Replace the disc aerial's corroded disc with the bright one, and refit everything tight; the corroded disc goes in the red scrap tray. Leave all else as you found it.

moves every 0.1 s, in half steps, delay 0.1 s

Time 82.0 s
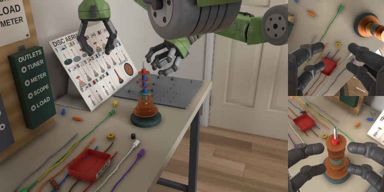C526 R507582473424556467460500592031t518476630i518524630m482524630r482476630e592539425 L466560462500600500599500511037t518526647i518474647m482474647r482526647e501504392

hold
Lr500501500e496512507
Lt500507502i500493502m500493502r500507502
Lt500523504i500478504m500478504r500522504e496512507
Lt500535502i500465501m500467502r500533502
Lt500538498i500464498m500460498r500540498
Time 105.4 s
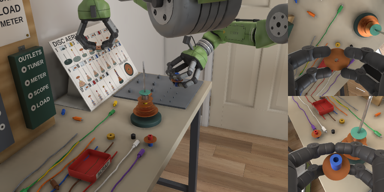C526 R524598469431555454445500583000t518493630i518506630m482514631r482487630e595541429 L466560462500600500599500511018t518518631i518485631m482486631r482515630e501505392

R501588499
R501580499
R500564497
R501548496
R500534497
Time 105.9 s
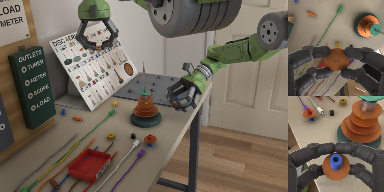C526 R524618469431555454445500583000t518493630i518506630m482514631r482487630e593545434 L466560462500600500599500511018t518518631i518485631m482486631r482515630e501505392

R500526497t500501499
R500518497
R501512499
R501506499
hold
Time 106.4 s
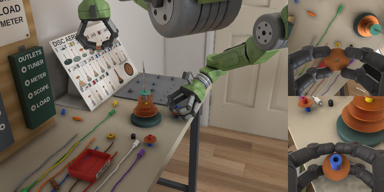C526 R524625469431556454445500584000t518492630i518506630m482514631r482487630e591546438 L466560462500600500599500511018t518518631i518485631m482486631r482515630e501505392

Rt500497500i500503500m500501499r500499499
Rt500489501i500513501m500506500r500494500
Rt500484500i500518500m500509500r500490500
Rt500486500i500516500m500509500
hold
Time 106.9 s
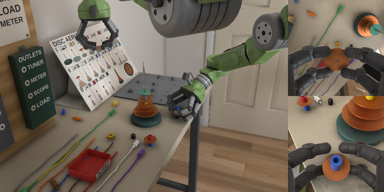C526 R525625469431556455445500584016t518483631i518515631m482518630r482482630e591546438 L466560462500600500599500511018t518518631i518485631m482486631r482515630e501505393

Rt500498500
hold
Rt500501500i500500501
Ri500499500
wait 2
R514498505
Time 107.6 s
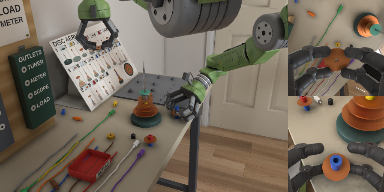C526 R525625469431556455445500584032t518476631i518524630m482524630r482477630e591546438 L466560462500600500599500511018t518518631i518485631m482486631r482515630e501505393

R527498515
R536494521
R539490523t500497500i500503500m500503500r500497500
R534474528506502497500t500495500i500505500m500504500r500495500
R523456528511504494500t500496500
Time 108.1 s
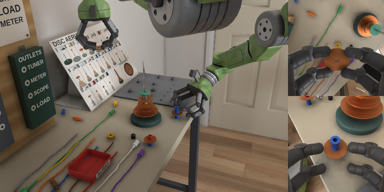C526 R533623475431557456446499584036t518474631i518526630m482526630r482474630e595544441 L466560462500600500599500511018t518518631i518485631m482486631r482515630e501505393

R488438516511510488500
R451426502508514486500i500501500e492494448
R426426490505514486500
R419432483503512489500
R419438480500510492500
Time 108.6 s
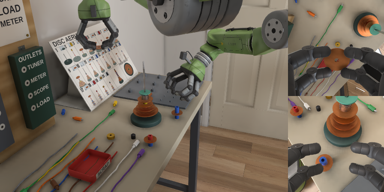C526 R523608477434567467454499589041t518472631i518529630m482528630r482472630e594543430 L466560461500600500599500511018t518518631i518485631m482486631r482515630e501504393

R425442480501508493500
R442452483501506496500
R462464485501506499500
R481480490
R494492494
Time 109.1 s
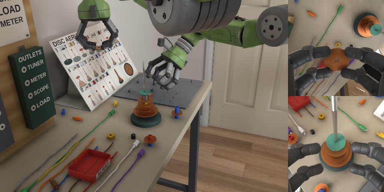C526 R508596473435571472460500592041t518472631i518529630m482528630r482472630e589539426 L466560462500600500599500511018t518518631i518485631m482486631r482515630e501504393

R500496497500500500500
hold
hold
R487510493
R476518488
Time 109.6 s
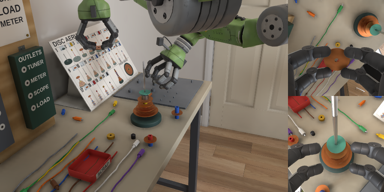C526 R506596473435571472460500592041t518472631i518529630m482528630r482472630e588539426 L466560462500600500599500511018t518518631i518485631m482486631r482515630e501504393

R473518485
R474510486
R476504488
R477500486
R477498486
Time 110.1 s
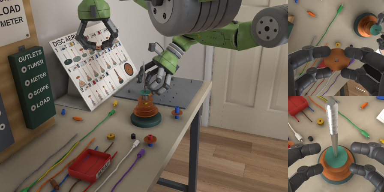C526 R500599470435571472460500592041t518472631i518529630m482528630r482472630e586540426 L466560462500600500599500511018t518518631i518485631m482486631r482515630e501504393

R480498489
R487498493
hold
hold
Rt500504500i500497500m500497500r500503500
R501498496t500506500i500495500m500495500r500505500
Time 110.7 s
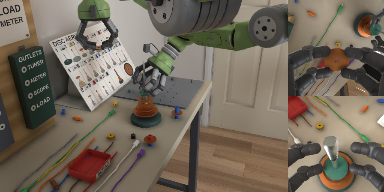C526 R496599468435571472460500592041t518472631i518528630m482528630r482472630e584539426 L466560462500600500599500511018t518518631i518485631m482486631r482515630e501504392

hold
Ri500495500m500495500r500505500
R501498499i500496500r500504500
Rt500501500m500500501r500501500
Rt500498500i500499500m500498499r500502499
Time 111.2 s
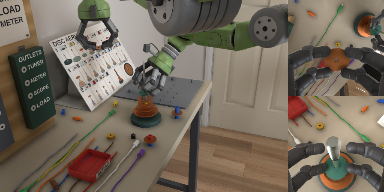C526 R496599468435571472460500592028t518478631i518521630m482524631r482476631e584539426 L466560462500600500599500511018t518518631i518485631m482486631r482515630e501504392

Rt500500499i500497499m500495498r500505498
Rt500501499i500496498m500494497r500506497
hold
hold
hold
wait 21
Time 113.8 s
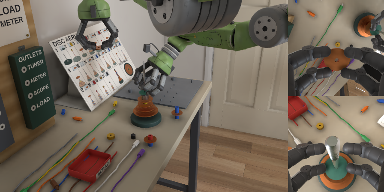C526 R496599468435571472460500592023t518478630i518517629m482524631r482476631e584539426 L466560462500600500599500511018t518518631i518485631m482486631r482515630e501504392

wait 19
R501490499
R501478499
R500466497
R500458497
R500452497
R501452499
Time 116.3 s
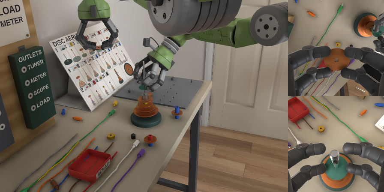C526 R496592468435571472460500592023t518478630i518517629m482524631r482476631e584537425 L466560462500600500599500511018t518518631i518485631m482486631r482515630e501504392

R501452499
R501450499
R500452497
R500452497
R500452497
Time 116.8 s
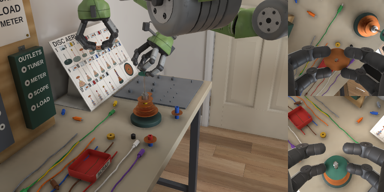C526 R496580468435571472460500592023t518478630i518517629m482524631r482476631e585533424 L466560462500600500599500511018t518518631i518485631m482486631r482515630e501504393

R501452499
R500454497
R501458496
R501474496
hold
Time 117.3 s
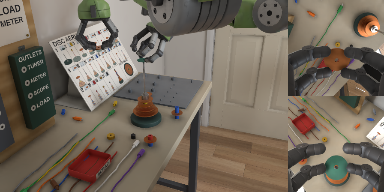C526 R496568468435571472460500592023t518478630i518517629m482524631r482476631e585530424 L466560462500600500599500511018t518518631i518485631m482486631r482515630e501504393

R501498499
hold
R499498496
R491498480
R484496462
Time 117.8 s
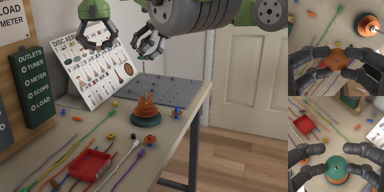C526 R496568468435571472460500592023t518478630i518517629m482524631r482476631e584530424 L466560462500600500599500511018t518518631i518485631m482486631r482515630e501504392

R483496439503502500500
R489496422503506500500
R496502407506510500500
R503512400506512500500
R494530403504508496500
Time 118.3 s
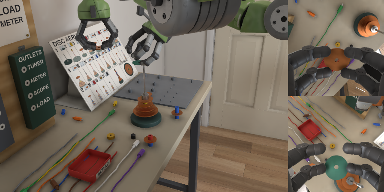C526 R493568452434572477464498593023t518478630i518517629m482524631r482476631e589532413 L466560462500600500599500511018t518518631i518485631m482486631r482515630e501504392

R479546413500502492500
R465560424497498489500
R456566433497496486500
R448566439498496487500
R442564444501494490500
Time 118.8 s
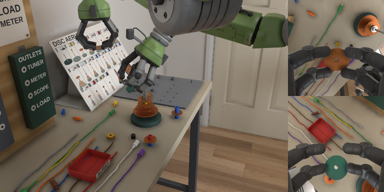C526 R487581430440577479466500594023t518478630i518517629m482524631r482476631e591536404 L466560462500600500599500511018t518518631i518485631m482486631r482515630e501504393

R437562447503494491500
R433560449503494491500
R431556447504496490500
R431552447506496491500
R434546445506496494500
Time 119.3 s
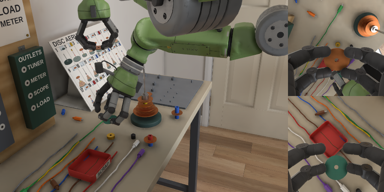C526 R470598416449583477462502592023t518478630i518517628m482524631r482476631e575537406 L466560462500600500599500511018t518518631i518485631m482486631r482515630e501504393

R441538446506496494500
R455526451504496496500
R468514464503496497500
R484506479
hold
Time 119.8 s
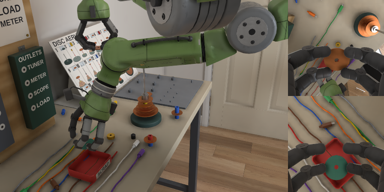C526 R455607403455587479458500591023t518478630i518517628m482524631r482476631e558534403 L466560461500600500599500511018t518518631i518485631m482486631r482515630e501504392

hold
hold
R503498500
hold
R503500500
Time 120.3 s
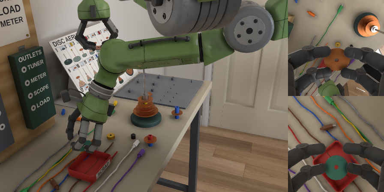C526 R455607403454586479458500591023t518478630i518517628m482524631r482476631e558534403 L466560462500600500599500511018t518518631i518485631m482486631r482515630e501504393

hold
hold
hold
R506514503
R507532504
R509542503
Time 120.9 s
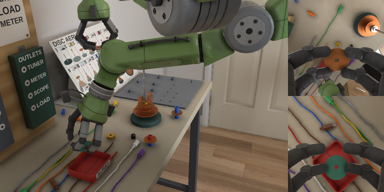C526 R456610403454586479458500591023t518478630i518517628m482524631r482476631e557535403 L466560461500600500599500511018t518518631i518485631m482486631r482515630e501504393

R506540503
R506534503
R504530501
R503526500
R504524499
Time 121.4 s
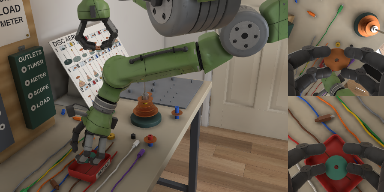C526 R456620404454586479458500591023t518478630i518517628m482524631r482476631e555537404 L466560462500600500599500511018t518518631i518485631m482486631r482515630e501504392

R503514500t500498500i500503501m500496498r500504498
Rt500495500i500507501m500501499r500499499
Rt500494501i500510502m500504500r500496500
Rt500495501i500509501m500505500r500495500
hold
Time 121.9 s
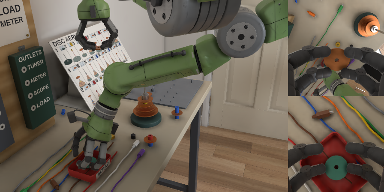C526 R456623404454586479458500591035t518473630i518524630m482526630r482474630e555537404 L466560462500600500599500511018t518518631i518485631m482486631r482515630e501504392

Rm500502500
hold
hold
hold
R503478497
R504458499
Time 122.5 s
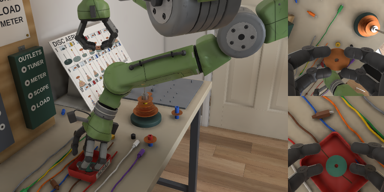C526 R456622404454586479458500591041t518471631i518529630m482528631r482471630e555537404 L466560462500600500599500511018t518518631i518485631m482486631r482515630e501504393

R507444501
R516440507500502500500e525500500
R531434519500506500500
R549430533500508503500
R559424540499508504500
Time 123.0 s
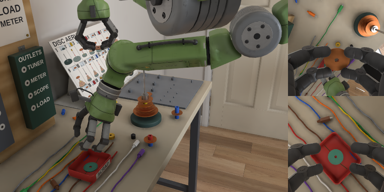C526 R462605408453586481462499592041t518471631i518529630m482528631r482471630e566537403 L466560461500600500599500511018t518518631i518485631m482486631r482515630e501504393

R563420541499510504500
R563418541497510503500
R563420541497510503500
R562420543499508504500
R560422544500510503500
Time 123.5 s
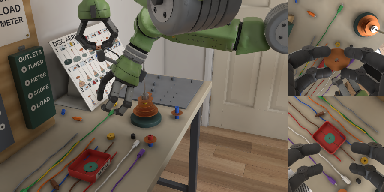C526 R478584420447583484470499595041t518471631i518529630m482528631r482471630e584535403 L466560462500600500599500511018t518518631i518485631m482486631r482515630e501504393

R560424550500512503500
R559428557499514504500e535496501 Le499498501
R556438568497518506500
R552446578497522506500
R545456586499526507500
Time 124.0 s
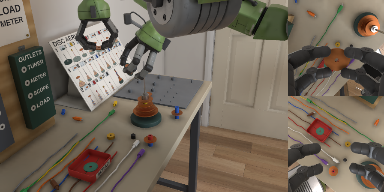C526 R491567434442581490482500598041t518471631i518529630m482528631r482471630e592533403 L466560462500600500599500511018t518518631i518485631m482486631r482515630e501504393

R541466593502526507500
R537472597502528507500
R533476598500530508500
R530482599500530508500
R530486601502530507500
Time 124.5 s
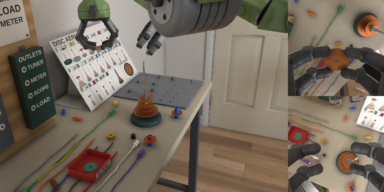C526 R501559460435576505507500600041t518471631i518529630m482528631r482471630e596532405 L466560462500600500599500511018t518518631i518485631m482486631r482515630e501504393

R526490603503528506500
R523494603503528506500
R520498603501528504500
R519502604503526503500
R516512602504526504500
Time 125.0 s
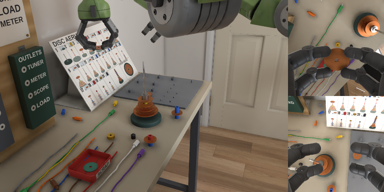C526 R507558488435573521532501595041t518471631i518529630m482528631r482471630e593531414 L466560462500600500599500511018t518518631i518485631m482486631r482515630e501504393

R512526597504526504500
R506544581503522503500
R500560564501518501500
R494576541501514501500
R489584523503510500500
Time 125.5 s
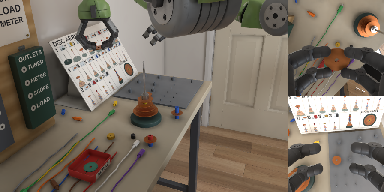C526 R508571512439571534550501587041t518471631i518529630m482528631r482471630e588533425 L466560462500600500599500511018t518518631i518485631m482486631r482515630e501504392

R485590507503506500500
R482590499503504500500
R483590495
R483590495501502501500
R483590497501504501500
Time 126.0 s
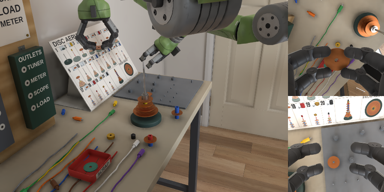C526 R505592514440571537553500585041t518471631i518529630m482528631r482471630e586538426 L466560462500600500599500511018t518518631i518485631m482486631r482515630e501504392

R483590497
R484578496501502499500
R487562496500502500500
R493536496
hold
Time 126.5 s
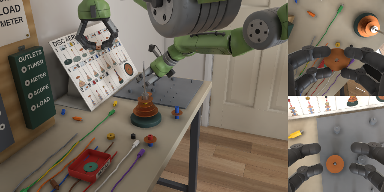C526 R501612514441571539555500584041t518471631i518529630m482528631r482471630e581542431 L466560462500600500599500511018t518518631i518485631m482486631r482515630e501504392

hold
hold
R501498496
hold
R499506499
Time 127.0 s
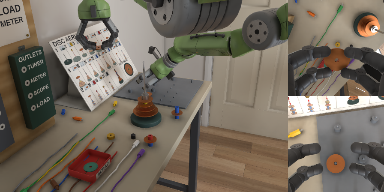C526 R501612514441571539555500584041t518471631i518529630m482528631r482471630e581542430 L466560462500600500599500511018t518518631i518485631m482486631r482515630e501504392

R492518500
R489528500
R490528502
R494526500
R497522500
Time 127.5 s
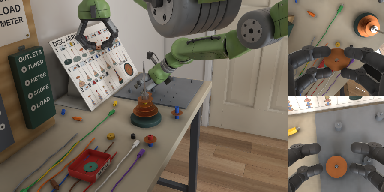C526 R499619515441571539555500584041t518471631i518529630m482528631r482471630e579542433 L466560462500600500599500511018t518518631i518485631m482486631r482515630e501504392

R500516497
hold
hold
hold
Rt500507500i500495500m500495500r500505500
hold
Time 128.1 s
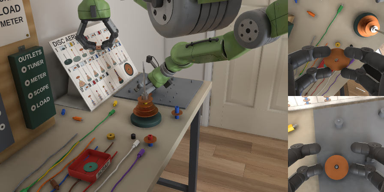C526 R498622515441571539555500584041t518472631i518529630m482528631r482471630e577542435 L466560462500600500599500511018t518518631i518485631m482486631r482515630e501504392

Rm500495500r500505500
Ri500495500m500495500r500505500
hold
Rt500501500m500500499r500500499
Rt500498499m500497498r500503498
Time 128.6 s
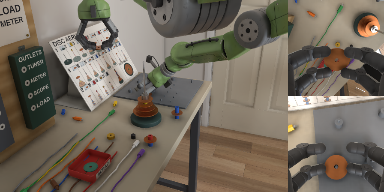C526 R498622515441571539555500584027t518479631i518522630m482524631r482476631e577542435 L466560462500600500599500511018t518518631i518485631m482486631r482515630e501504392

Rt500500498i500497498m500494497r500506497
Rt500500499
Rm500493498
Ri500499500
hold
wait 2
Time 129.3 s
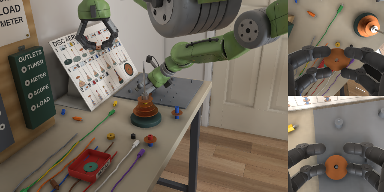C526 R498622515441571539555500584024t518479629i518518629m482524631r482476630e577542435 L466560462500600500599500511018t518518631i518485631m482486631r482515630e501504392

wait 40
R499498496
hold
hold
R501498496r500506498
hold
R501496496
R501490496
R500482497
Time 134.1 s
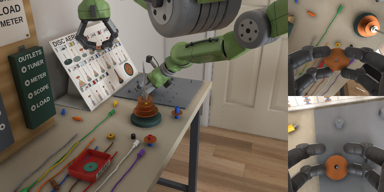C526 R498621515441571539555500584024t518479629i518518629m482524631r482476630e577542435 L466560462500600500599500511018t518518631i518485631m482486631r482515630e501504392

R500472497
R501466496
R500464497
R501468499
R501480499
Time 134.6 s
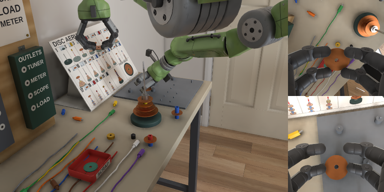C526 R498614514441571539555500584024t518479629i518518629m482524631r482476630e579542433 L466560462500600500599500511018t518518631i518485631m482486631r482515630e501504392

hold
hold
hold
hold
R503480491500494500500
R507460484497488500500
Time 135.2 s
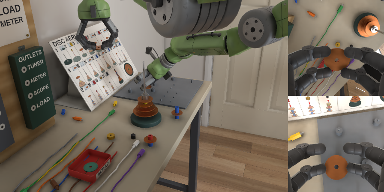C526 R498613514441571538555500584024t518479629i518518629m482524631r482476630e579541432 L466560462500600500599500511018t518518631i518485631m482486631r482515630e501504392

R508436480496482499500
R509422476496476499500
R508410472499470501500
R506406465499466501500
R502404458501462501500
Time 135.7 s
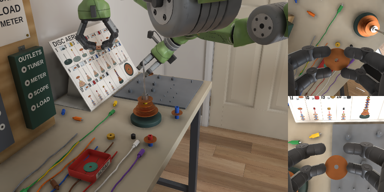C526 R500594508434572524537502593024t518479629i518518629m482524631r482476630e584539429 L466560462500600500599500511018t518518631i518485631m482486631r482515630e501504392

R501406453504460501500
R498414445506458500500
R495422436503456500500
R492432425503454500500
R490444415503452500500
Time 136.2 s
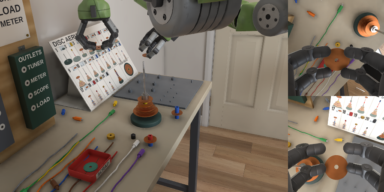C526 R500572494430571502501498600024t518479629i518518629m482524631r482476630e586533428 L466560462500600500599500511018t518518631i518485631m482486631r482515630e501504392

R489460411500454500500
R487476410497456500500
R487490421496464499500
R490500435496472499500
R495512459496482499500
